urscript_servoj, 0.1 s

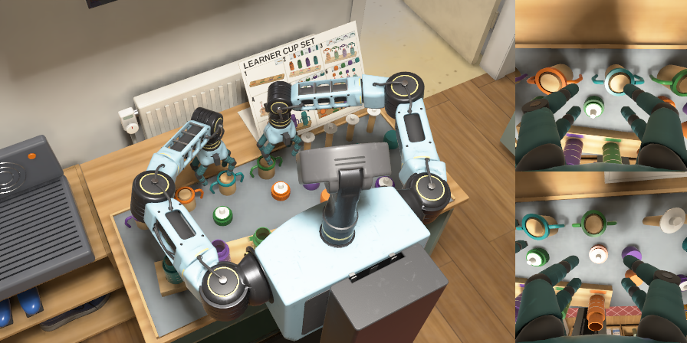R joints 99 31 -104 93 -83 80 -27, 494 -109 175, 0 0 -100, -5 -100 0, 59, tips 18 -38 131, 19 38 131, -19 38 131, -19 -38 131. L joints 93 16 -108 69 -81 76 -40, 550 75 124, -1 0 -100, -1 -100 0, 60, tips 19 38 131, 19 -38 131, -19 -38 131, -19 38 131. Torso joints 623. Base. Camera -357 349 1403, 54 -24 -81, -45 -89 -3
servoj([1.7293, 0.5478, -1.8136, 1.6231, -1.4412, 1.4034, -0.4692]) # right
rq_move(119) # right
set_thumb([0.018, -0.038, 0.131]) # right
set_index([0.019, 0.038, 0.131]) # right
set_middle([-0.019, 0.038, 0.131]) # right
set_ring([-0.019, -0.038, 0.131]) # right
servoj([1.6278, 0.2826, -1.8813, 1.2005, -1.4060, 1.3228, -0.6976]) # left
rq_move(118) # left
set_thumb([0.019, 0.038, 0.131]) # left
set_index([0.019, -0.038, 0.131]) # left
set_middle([-0.019, -0.038, 0.131]) # left
set_ring([-0.019, 0.038, 0.131]) # left
set_torso([0.623])
set_base([0.000, 0.000, 0.0000])

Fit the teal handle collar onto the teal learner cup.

servoj([1.7219, 0.6192, -1.8175, 1.5344, -1.4508, 1.4166, -0.6430]) # right
rq_move(118) # right
set_index([0.019, 0.039, 0.131]) # right
set_middle([-0.019, 0.039, 0.131]) # right
servoj([1.5919, 0.1724, -1.8742, 1.0851, -1.4102, 1.3129, -0.6963]) # left
rq_move(119) # left
set_index([0.019, -0.039, 0.131]) # left
set_ring([-0.019, 0.039, 0.131]) # left
set_base([0.000, 0.000, -0.0001])
